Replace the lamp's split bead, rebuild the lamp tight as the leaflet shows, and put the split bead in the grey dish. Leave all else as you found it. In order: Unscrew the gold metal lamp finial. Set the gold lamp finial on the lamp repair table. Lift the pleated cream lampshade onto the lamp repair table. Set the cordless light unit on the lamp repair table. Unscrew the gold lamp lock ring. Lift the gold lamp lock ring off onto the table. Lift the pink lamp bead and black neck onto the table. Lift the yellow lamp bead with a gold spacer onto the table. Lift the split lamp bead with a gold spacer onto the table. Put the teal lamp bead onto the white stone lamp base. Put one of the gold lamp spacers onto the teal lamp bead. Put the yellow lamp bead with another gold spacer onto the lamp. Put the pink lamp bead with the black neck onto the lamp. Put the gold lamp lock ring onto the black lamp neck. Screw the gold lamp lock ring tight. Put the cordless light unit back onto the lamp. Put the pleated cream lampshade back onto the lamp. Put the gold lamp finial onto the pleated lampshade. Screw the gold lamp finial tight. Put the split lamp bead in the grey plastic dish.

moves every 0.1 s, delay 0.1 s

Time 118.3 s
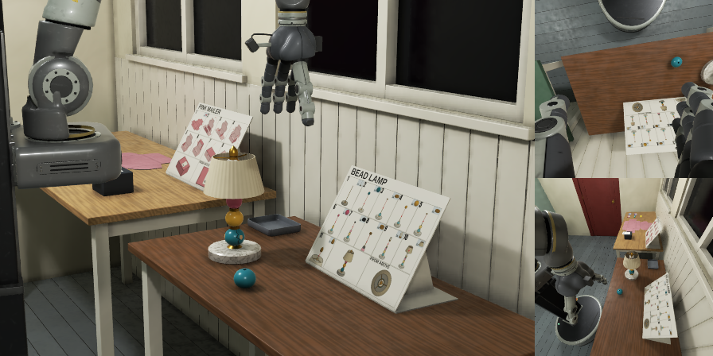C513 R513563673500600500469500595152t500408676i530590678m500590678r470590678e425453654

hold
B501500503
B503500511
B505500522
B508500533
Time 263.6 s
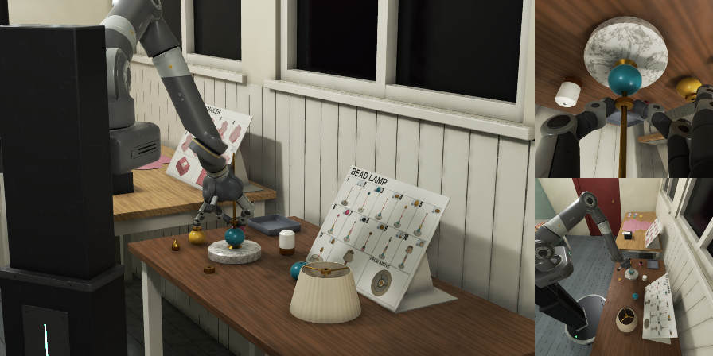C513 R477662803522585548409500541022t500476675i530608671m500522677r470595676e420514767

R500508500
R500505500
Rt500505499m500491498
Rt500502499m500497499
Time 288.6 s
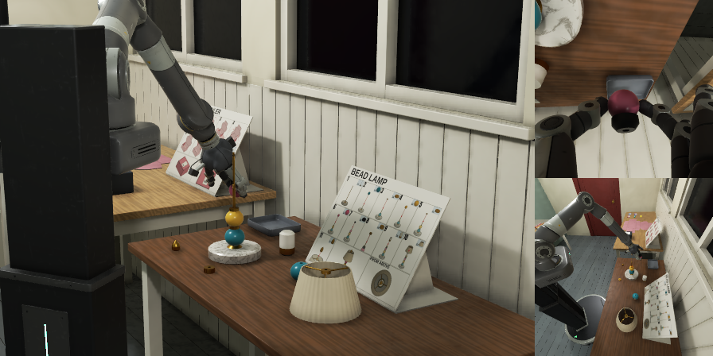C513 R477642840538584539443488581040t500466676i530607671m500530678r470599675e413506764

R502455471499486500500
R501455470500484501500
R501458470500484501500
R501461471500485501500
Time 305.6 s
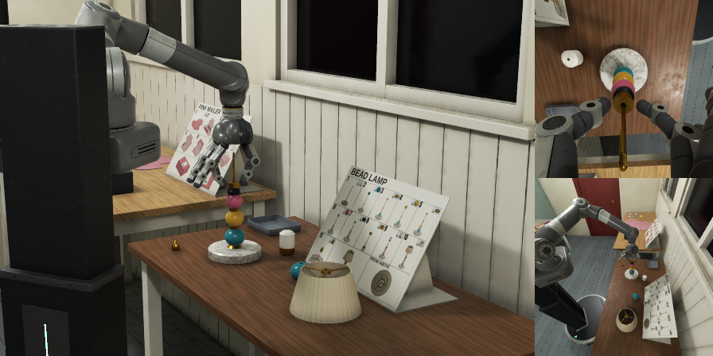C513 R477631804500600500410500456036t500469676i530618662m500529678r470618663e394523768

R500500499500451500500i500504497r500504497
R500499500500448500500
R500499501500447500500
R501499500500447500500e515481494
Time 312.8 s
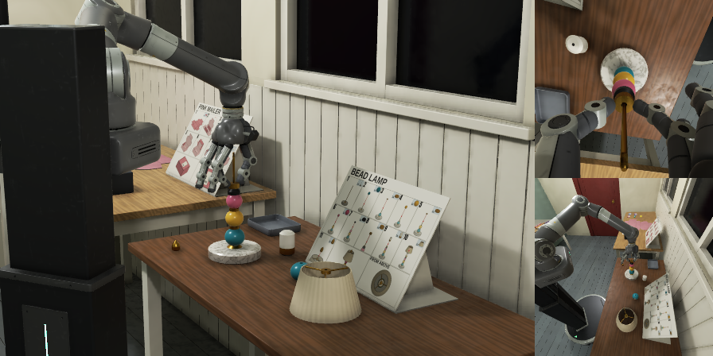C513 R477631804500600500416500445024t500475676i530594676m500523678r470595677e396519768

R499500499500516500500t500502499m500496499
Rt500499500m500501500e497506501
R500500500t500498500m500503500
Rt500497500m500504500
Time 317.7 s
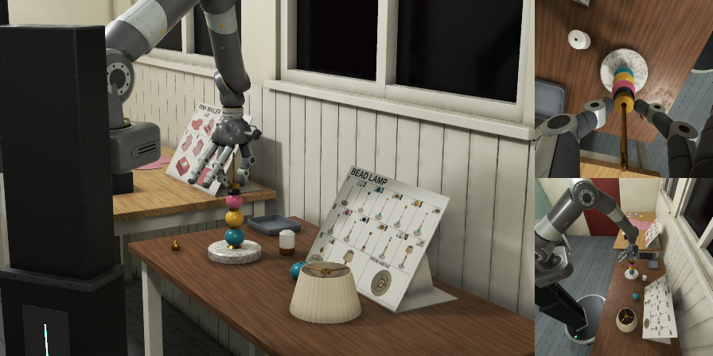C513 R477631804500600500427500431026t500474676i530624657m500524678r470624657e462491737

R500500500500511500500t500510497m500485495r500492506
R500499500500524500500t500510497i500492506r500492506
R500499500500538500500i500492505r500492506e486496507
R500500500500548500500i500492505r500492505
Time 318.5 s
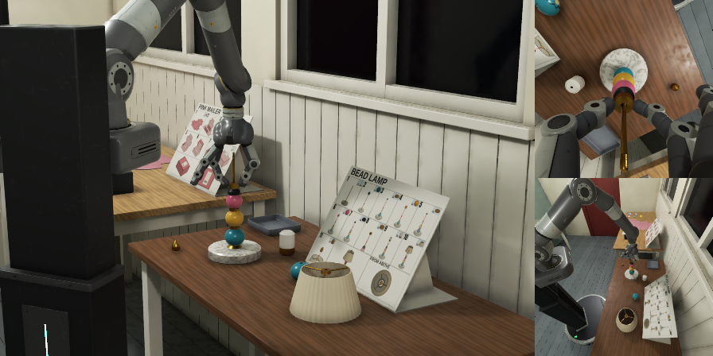C513 R477631804500600500402500522024t500475676i530605671m500523678r470605671e453489742

R499500500500552500500e478499511
R499500500500553500500
R499500500500553500500i500498501r500496501
R499500500500553500500
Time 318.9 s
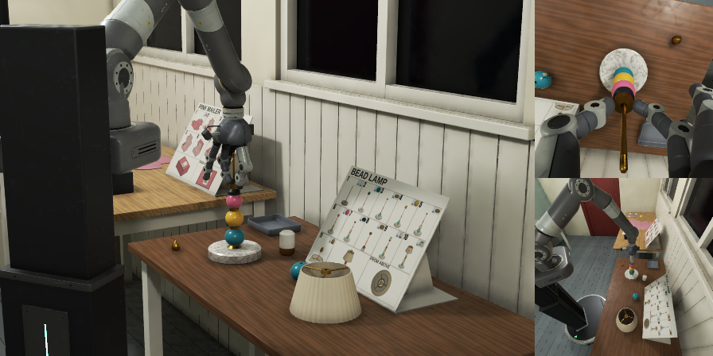C513 R477631804500600500451500587024t500475676i530599675m500522678r470597675e444489747

R499500500500553500500
R499500500500553500500
R499500500500552500500
R499500500500553500500
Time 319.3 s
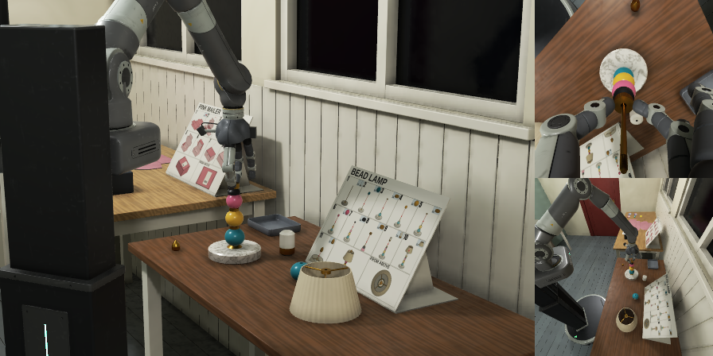C513 R478632804500600500532500595024t500475676i530598676m500523678r470594676e435490751

R499500500500553500500
R499500500500553500500
R499500501500553500500e476510511
R499500501500553500500
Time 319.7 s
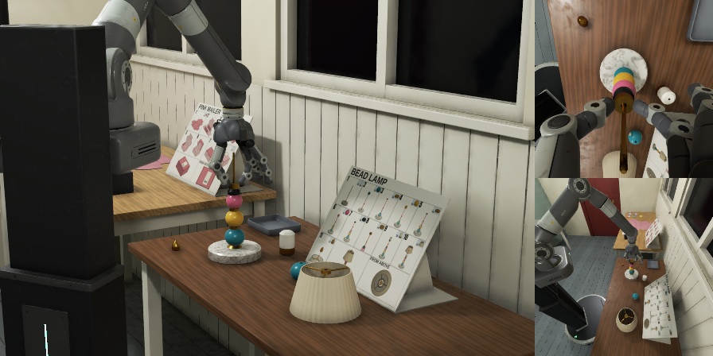C513 R477632804500600500592500540024t500475676i530597676m500523678r470594676e426493755

R499500501500552500500
R499500500500552500500
R499500500500553500500
R500500501500553500500
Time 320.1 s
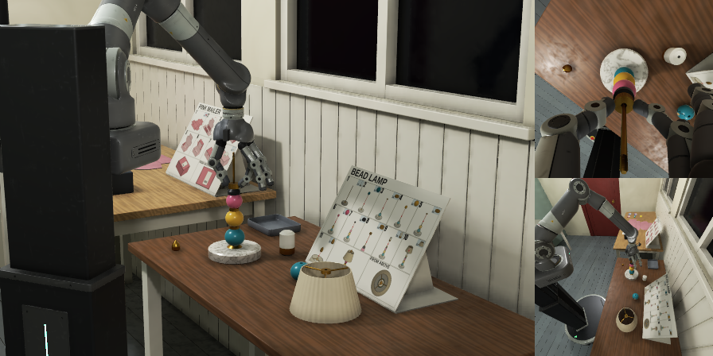C513 R477632804500600500587500450024t500475676i530597676m500523678r470594676e414500761

R500500501500553500500e476519509
R500500500500553499500
R500500500500553499500
R500500500500553500500
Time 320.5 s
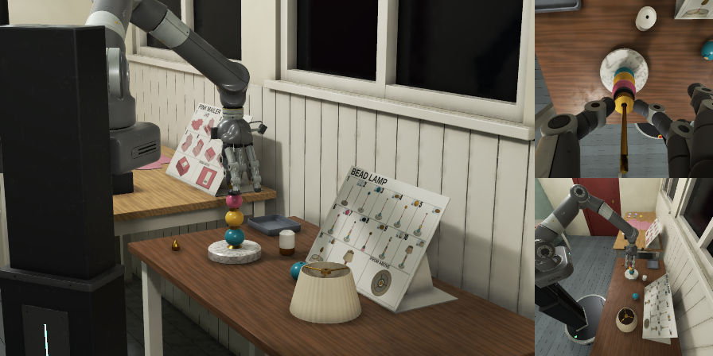C513 R477632804500600500521500402024t500475676i530597676m500523678r470594676e404508765

R500500500500553500500
R500500500500552500500
R500500500500553500500
R500500500500551500500
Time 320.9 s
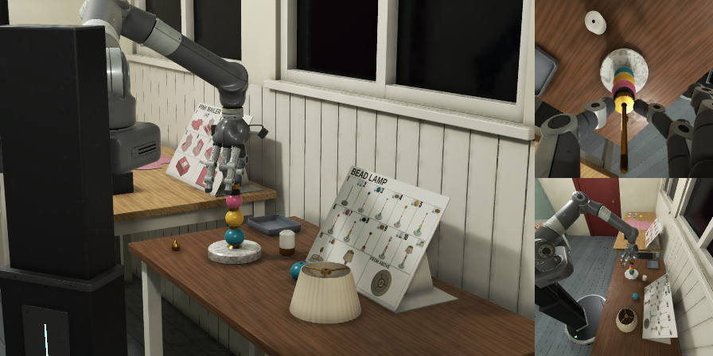C513 R477632804500600500451500413024t500475676i530597676m500523678r470594676e399515767

R500500500500541500500
R500500499500529500500t500507498m500488496
R500500499500516500500t500502499m500496499
Rt500499500m500501500
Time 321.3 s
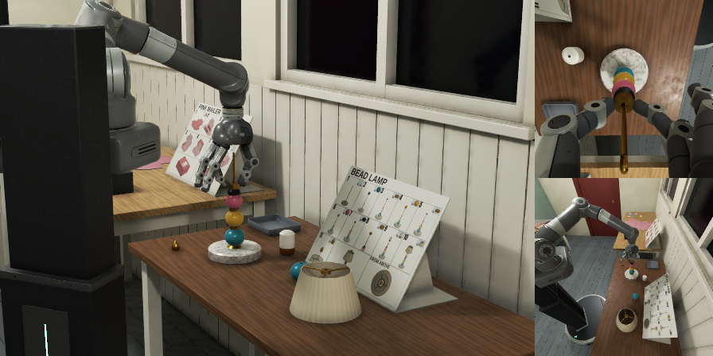C513 R477632804500600500408500460024t500475676i530597676m500523678r470594676e394523768

Rt500498500m500502500
R500500500500500500500t500497500m500503500
Rt500496500m500504500
Rt500495500i500513492m500504500r500513493
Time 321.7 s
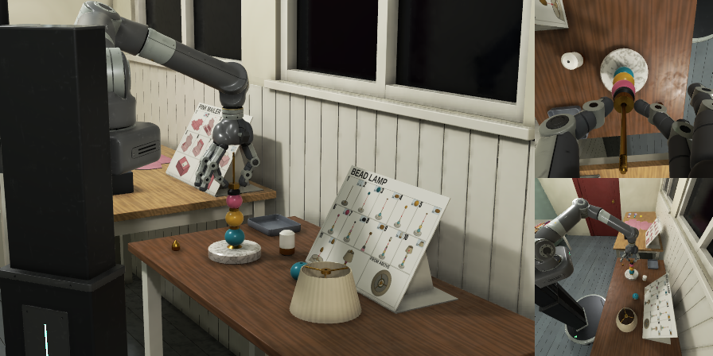C513 R477632804500600500406500465030t500472676i530597676m500526678r470594676e394523768

Rt500497500i500517490r500517491
R500500500500498500500i500516490r500522488
R500500500500488500500i500515489r500515491
R500500500500476500500i500511491r500512491e505492499
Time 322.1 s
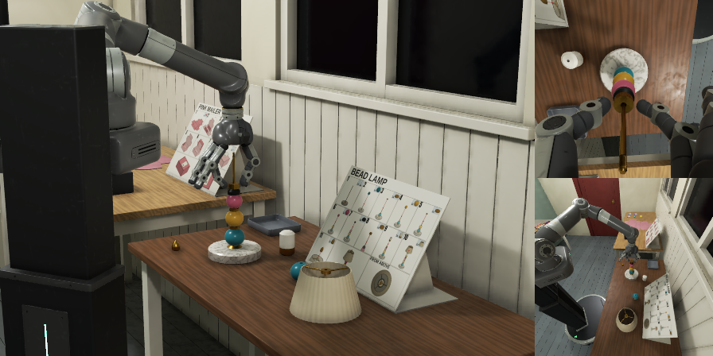C513 R477632804500600500408500461037t500469676i530613666m500529678r470614666e394523768

R500500499500462500500i500509492r500507494
R500500499500452500500r500507494
R501499500500448500500i500503498
R500499500500447500500r500504496
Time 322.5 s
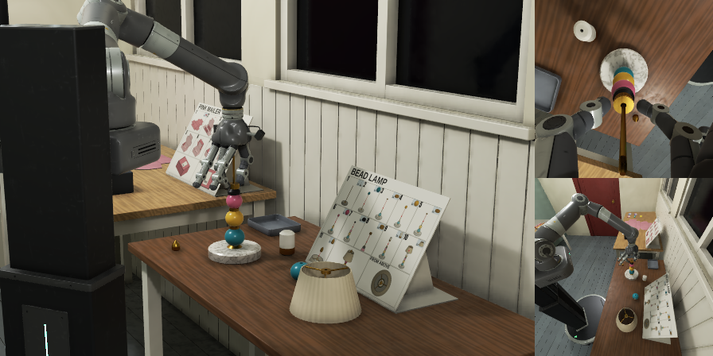C513 R477632804500600500448500414037t500469676i530623658m500529678r470622660e398517767

R500499500500447500500
R500499500500447500500r500502498
R500500500500447500500r500504496e517484494
R500500500500447500500r500503497
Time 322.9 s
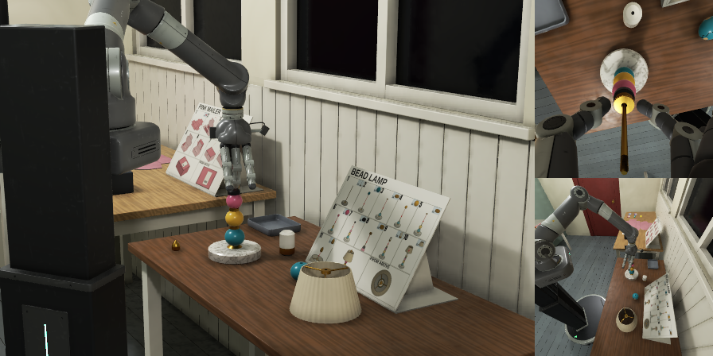C513 R477632804500600500529500404037t500469676i530625657m500529678r470621660e406507764

R500500500500447500500r500504496
R500499500500448500500
R500499500500448500500
R500499500500447500500
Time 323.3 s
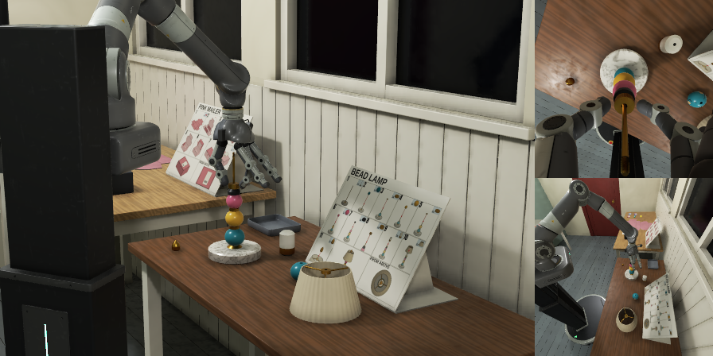C513 R477632804500600500590500457037t500469676i530625657m500529678r470621660e414500761

R500500500500447500500
R500500499500447500500
R500500499500447500500
R500500500500448500500
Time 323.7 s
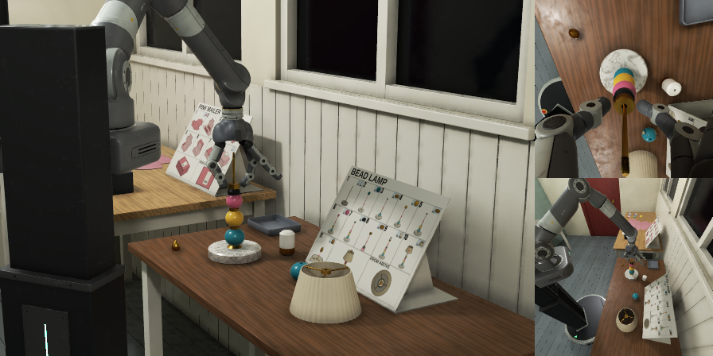C513 R477632804500600500592499539037t500469676i530625657m500529678r470621660e424494756

R500500500499448500500
R500499500499448500500e518495492
R500499500500447501500
R500500500500447501500
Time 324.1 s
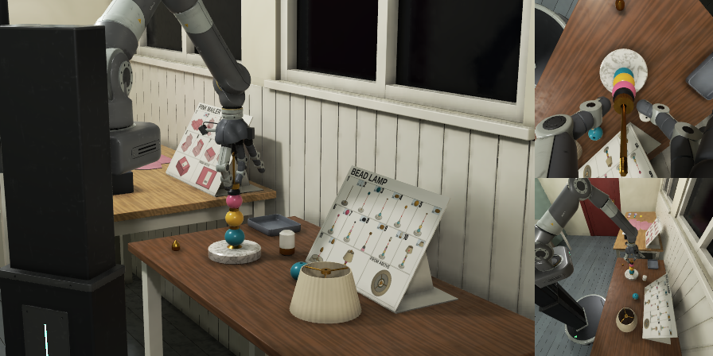C513 R477632804500600500533500594037t500469676i530625657m500529678r470621660e433490752

R501500500500448500500
R500500500500448500500
R500500499500448500500e517499492
R500500499500447500500
